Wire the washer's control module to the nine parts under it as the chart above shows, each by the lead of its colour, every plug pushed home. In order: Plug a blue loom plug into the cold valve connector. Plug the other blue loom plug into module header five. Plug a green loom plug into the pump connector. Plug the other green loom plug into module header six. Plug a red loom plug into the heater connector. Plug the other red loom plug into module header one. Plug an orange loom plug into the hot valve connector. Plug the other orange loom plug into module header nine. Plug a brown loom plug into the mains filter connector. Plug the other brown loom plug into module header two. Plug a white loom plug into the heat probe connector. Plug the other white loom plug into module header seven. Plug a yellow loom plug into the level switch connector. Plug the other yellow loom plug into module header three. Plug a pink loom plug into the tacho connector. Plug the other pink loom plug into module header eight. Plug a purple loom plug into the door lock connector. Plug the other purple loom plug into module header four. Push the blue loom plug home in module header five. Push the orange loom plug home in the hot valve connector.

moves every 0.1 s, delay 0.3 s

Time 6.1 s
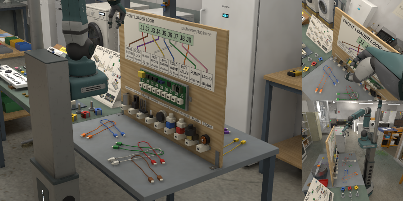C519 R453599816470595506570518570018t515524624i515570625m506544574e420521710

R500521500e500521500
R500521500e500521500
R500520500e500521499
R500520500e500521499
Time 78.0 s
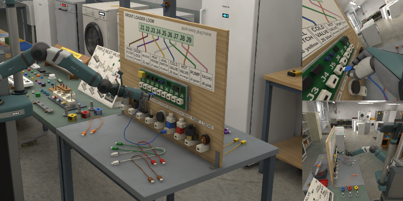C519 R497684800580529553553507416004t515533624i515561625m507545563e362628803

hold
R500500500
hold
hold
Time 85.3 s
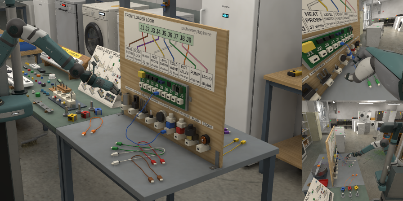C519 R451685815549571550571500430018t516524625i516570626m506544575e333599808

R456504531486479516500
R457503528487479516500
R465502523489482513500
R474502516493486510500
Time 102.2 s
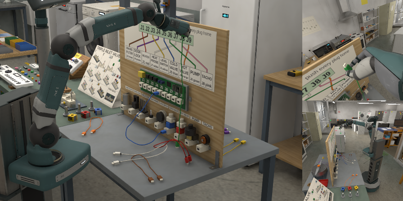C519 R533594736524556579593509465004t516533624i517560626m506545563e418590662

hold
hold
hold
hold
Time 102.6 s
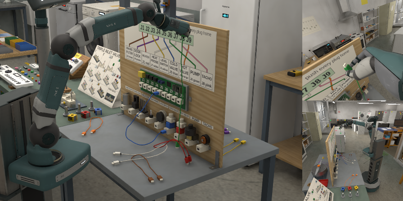C519 R533594736524556579593509465004t516533624i517560626m506545563e418590662

hold
hold
hold
hold
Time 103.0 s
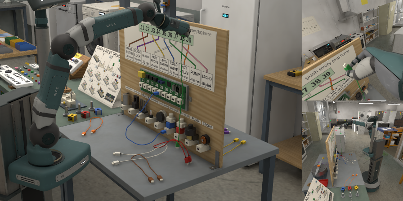C519 R533594736524556579593509465004t516533624i517560626m506545563e418590662

hold
hold
hold
hold
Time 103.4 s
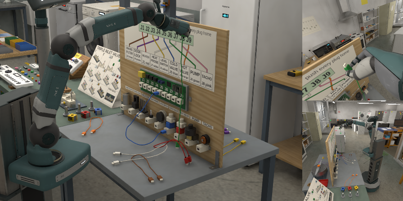C519 R533594736524556579593509465004t516533624i517560626m506545563e418590662

hold
hold
hold
hold
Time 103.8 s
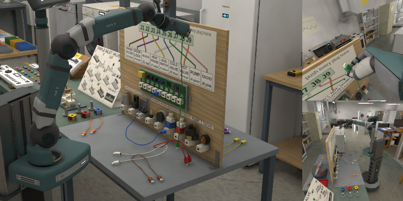C519 R533594736524556579593509465004t516533624i517560626m506545563e418590662

hold
hold
hold
hold
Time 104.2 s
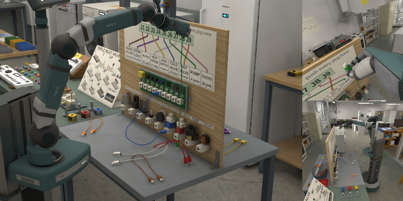C519 R533594736524556579593509465004t516533625i517560626m506545563e418590662

hold
hold
hold
hold
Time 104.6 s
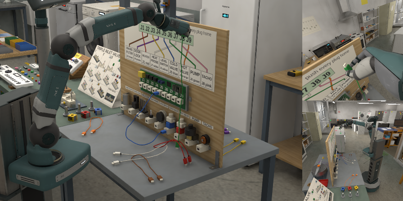C519 R533594736524556579593509465004t516533625i517560626m506545563e418590662

R495508496
R490517493
R487520490
R488520490500501500500
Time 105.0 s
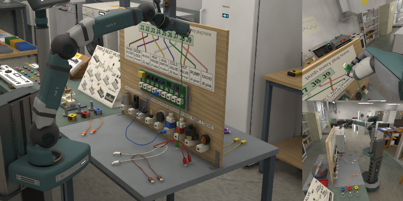C519 R533594736524556579593509465004t516533625i517560626m506545563e418590662

R489521490
R489521489
R489520488
R489519487500501500500
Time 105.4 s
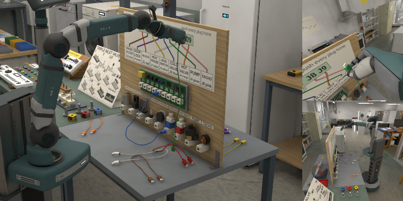C519 R528602733525556579593509465004t516533625i517560626m506545563e411588658

R489519486500501501500
R489519485500502501500
R490519485
R490519486499501500500
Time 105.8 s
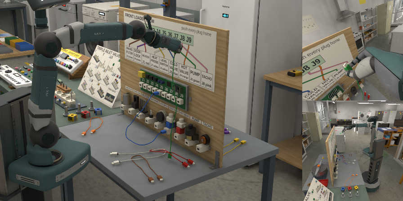C519 R523611728526556579593508463004t516533625i517560626m506545563e404587654

R490518486499501500500
R491516487500502500500
R495509491
hold
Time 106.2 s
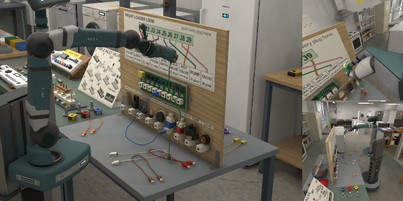C519 R519619722528556578592509461004t516533625i517560626m506545563e398587651

R500501500
hold
hold
hold
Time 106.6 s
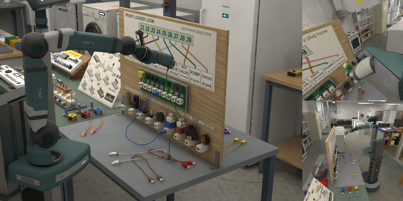C519 R516623718529556578591509460004t516533625i517560626m506545563e394587649

hold
hold
hold
R493501492498501504500
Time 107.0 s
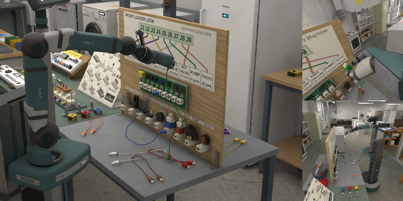C519 R516624718529556578591509460005t516533625i517560626m506545563e394587649

R486503485496501509500
R482504481495502510500
R482504480494502511500
R482505480494502511500
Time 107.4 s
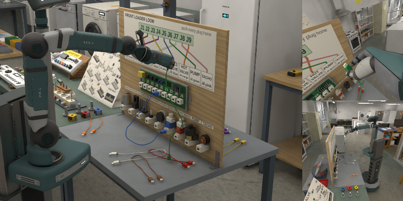C519 R515624717528557577591511459005t516533625i517560626m506545563e394587648

R482505480495502511500
R481505480495503512500
R482504480495502512500
R483505481495502511500
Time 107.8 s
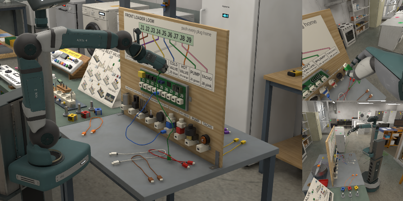C519 R507626709520567572587521455005t516533625i517560626m506545563e388587646

R485504483496502509500
R491502490497501506500
R497501496
hold
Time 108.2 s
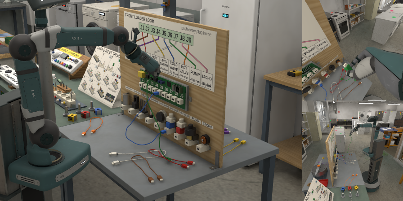C519 R499628701512573567581531451005t516533625i517560626m506545563e385587645

hold
Rt504518494i502480492
hold
hold
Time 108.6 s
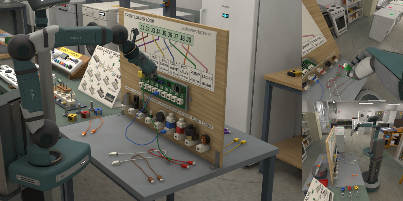C519 R496630698508576564578535449005t516533625i517560626m506545563e384587645

hold
hold
hold
hold
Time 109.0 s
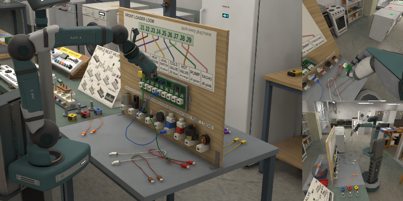C519 R496630698508576564578535449005t517533625i518560626m506545563e384587645

hold
hold
hold
hold
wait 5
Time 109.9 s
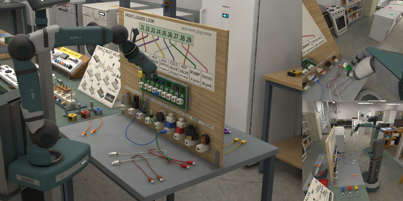C519 R496629698508576564578535449005t517533625i518560626m506545563e384587645

hold
hold
hold
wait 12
R511500499501502498500
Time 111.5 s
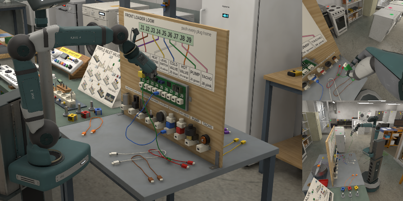C519 R496629698508576564578535449005t517533625i518560626m506545563e384587645

R523500497502503495500t501519494
R529501496502503494500
R530502494502504494500
R531501493502504494500
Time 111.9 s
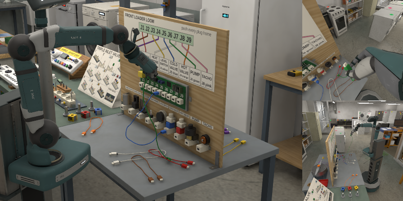C519 R497629697509576565578535448005t518533625i518560626m506545563e385587645

R531500493502504493500
R531501494502504493500
R531501495502503493500
R531501498502502493500
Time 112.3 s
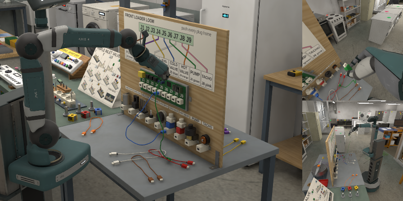C519 R511630695519573566578529445005t517533625i518560626m506545563e391587648

R531501501502502493500
R531501504502501493500
R531500507502501493500
R530500509502500493500
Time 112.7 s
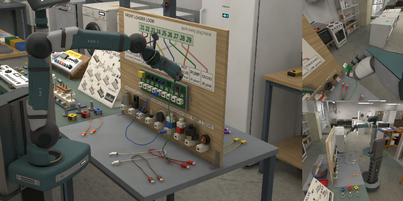C519 R525630694529568567579523443005t516533625i518560626m506545563e399587651

R529501511502499493500
R528501513502499493500
R527500513502499494500
R526500513502499494500
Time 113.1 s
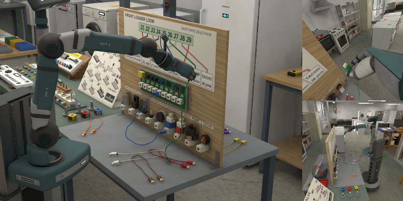C519 R538630697536563569580517443005t516533625i518560626m506545563e410588653

R522501511502500495500
R513501506502500497500
hold
R500499499500500499500
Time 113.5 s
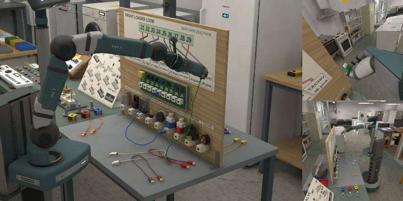C519 R551630703540558571582511444005t516533625i518560626m506545563e420590656

Rt504519494
hold
hold
hold
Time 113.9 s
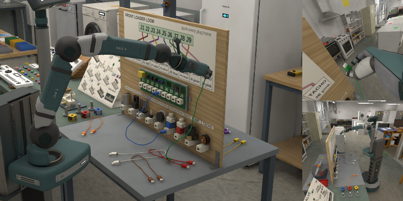C519 R554630704542556571583509444005t516533625i518560626m506545563e423591657

hold
R507507494500501500500
R513515489500502500500
R517519486500503500500
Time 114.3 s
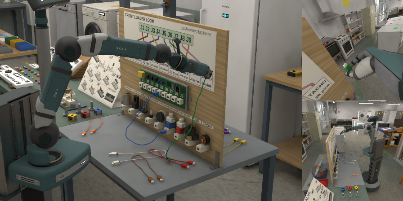C519 R554630704542556571583509445005t517533625i518560626m506545563e423591657

R517519486500503500500
R517519485500503500500
R517519484500503500500
R518519483500503500500
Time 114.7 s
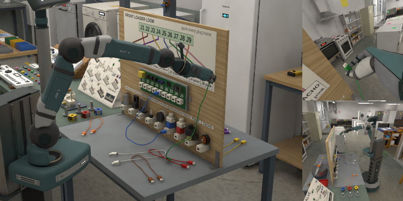C519 R559635700544556570581509442005t517532625i518560626m506545563e427593657

R517519483500504500500
R516519483
R516519482500503499500
R516519482500504500500
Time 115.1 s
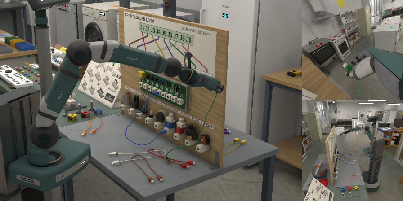C519 R567644694547557568578509439005t517532625i518560626m506545563e433596657

R516519482500503500500
R515519481500503500500
R515518481500503500500
R514517482500503500500
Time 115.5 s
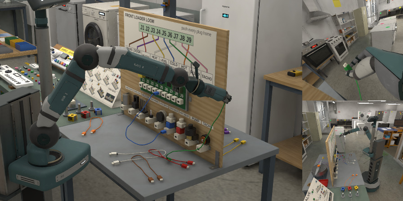C519 R573651687550556566576509435005t517532625i518560626m506545563e440599656

R513516484500503499500
R508510490
R502503496500501500500
hold
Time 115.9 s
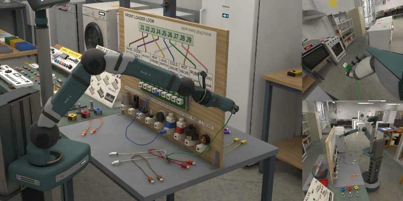C519 R580660679553557563572509432005t517532625i518560626m506545563e447603655

hold
hold
hold
hold
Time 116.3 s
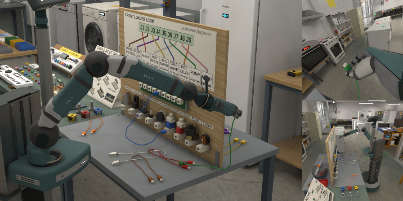C519 R582663676554556563571509430005t517532625i518560626m506545563e448605655

hold
hold
hold
R494490506500499500500
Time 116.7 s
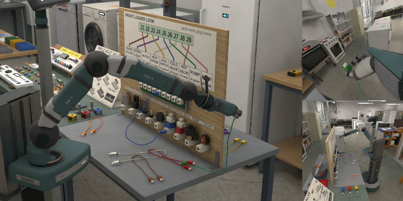C519 R582663676554556563571509430005t517532625i518560626m506545563e448605654

R487480512500498500500
R482474517500497500500
R481471519500497500500
R481470520500496500500
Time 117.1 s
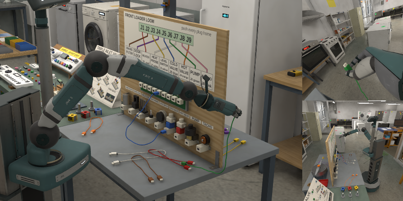C519 R581661677554556563572509431005t517532625i518560626m506545563e447604655

R480469521500496500500
R479470521500496500500
R479471521500496500500
R480473523500496500500
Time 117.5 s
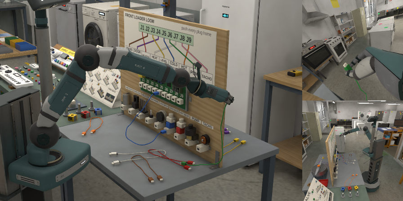C519 R574649685551556565575509434005t517532625i518560626m506545563e439598656

R479474524500495500500
R478476526500495501500
R477477527500495501500
R476479527500494500500
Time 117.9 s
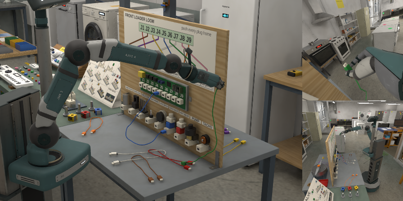C519 R566638693548556568578508438005t517532625i518560626m506545563e430594657

R475481528500494500500
R475481527500494500500
R475480526500494500500
R474478524500495500500
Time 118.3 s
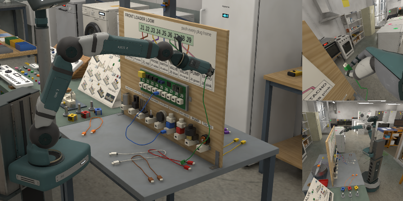C519 R555627705541556572583509445005t517532625i518560626m506545563e423591657

R475475522500495500500
R477471520500495500500
R479469518500496500500
R481466515500496500500
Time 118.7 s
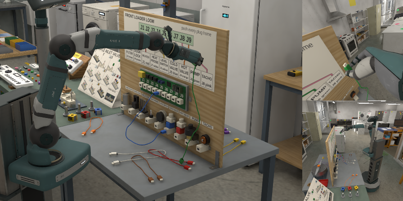C519 R545620715536556574587509451005t517532625i518560626m506545563e416589657

R483465512500497500500
R487468510500498500500
R490473508500498500500
R494484505
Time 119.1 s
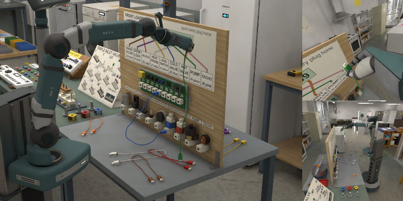C519 R535605724530556577590509458005t517532625i518560626m506545563e412588657

hold
hold
R500500500
hold
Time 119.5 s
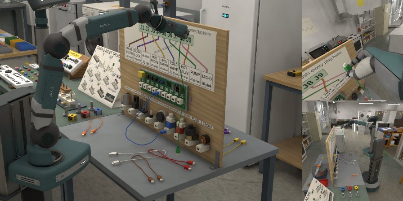C519 R531594727528556578592509461005t517532625i518560626m506545563e412588658

hold
hold
hold
hold
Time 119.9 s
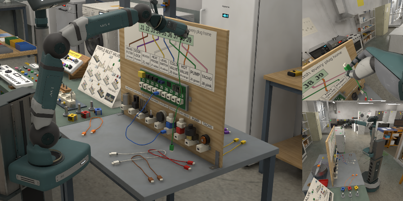C519 R530594727528556578592509461005t517532625i518560626m506545563e412588658

hold
hold
hold
hold
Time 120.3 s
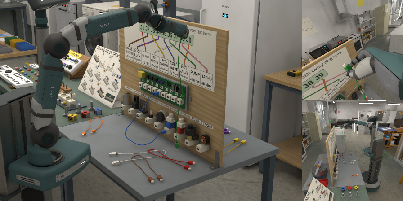C519 R531594727528556578592509461005t517532625i518560626m506545563e412588658

hold
hold
hold
hold
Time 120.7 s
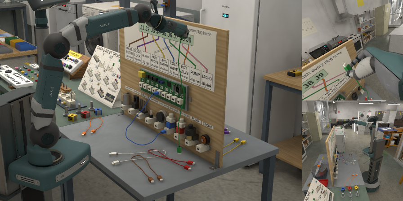C519 R531594727528556578592509461005t517532625i518560626m506545563e412588658

hold
hold
hold
hold
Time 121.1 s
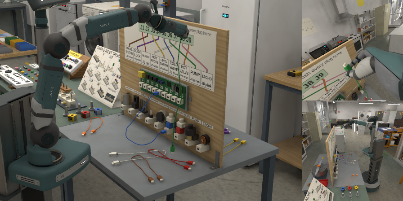C519 R531594727528556578592509461005t517532625i518560626m506545563e412588658

hold
hold
hold
R500500499
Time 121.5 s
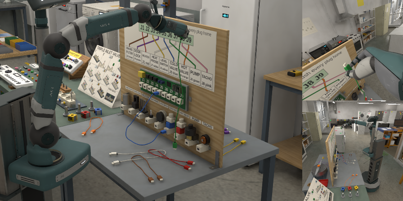C519 R531594727528556578592509461005t517532625i518560626m506545563e412588658

R504500495502502499500
R510500488504504497500
R519501476507507493500
R527503464510510490500
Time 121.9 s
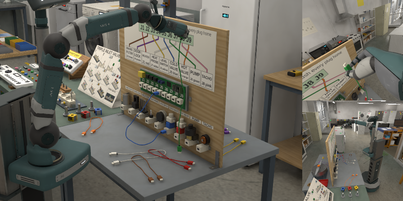C519 R531594727528556578592509461005t517532625i518560626m506545563e412588658

R532503455512512488500
R533504450512513487500
R527503455510511489500
R519502465507508491500
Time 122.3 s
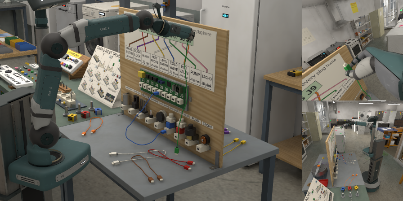C519 R538594718541545579588504452005t517532625i518560626m506545563e410588655

R511501480504505495500
hold
hold
hold
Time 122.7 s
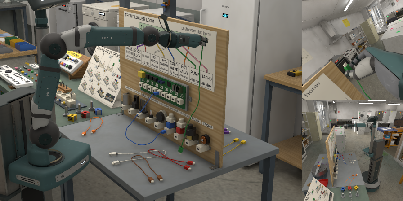C519 R549594701557527577580499441005t517532625i518560626m506545563e410588653

hold
R500500499
R500500499
R500500499
